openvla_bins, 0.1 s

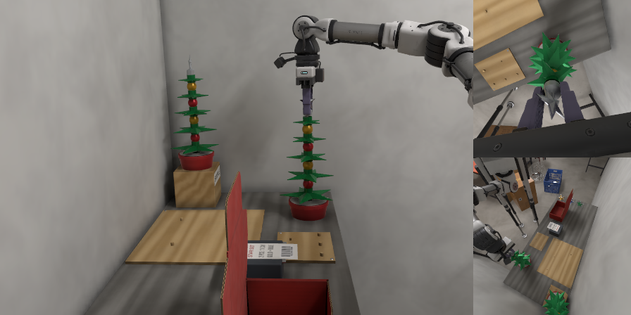R 202 -137 1360, 5 97 24, 29 -24 93, 24. Base. Camera 512, -4 -97 -24

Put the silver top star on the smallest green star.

127 128 128 130 169 136 36 128 128 128
